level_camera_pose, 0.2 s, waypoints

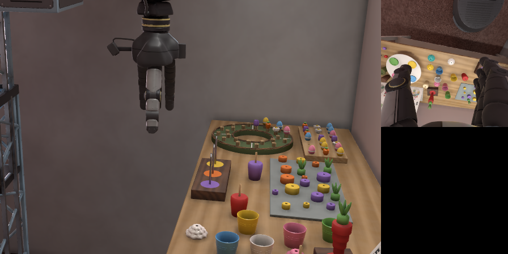R -69 301 1097, 0 100 0, -1 0 100, 152, tips 0 -92 176, 30 90 178, 0 90 178, -30 90 178. Base. Camera 636, 1 29 96, 100 -3 0
R483575524500600500499500600152t500500500i500500500m500500500r500500500 B500500500

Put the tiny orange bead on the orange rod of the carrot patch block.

B548500500
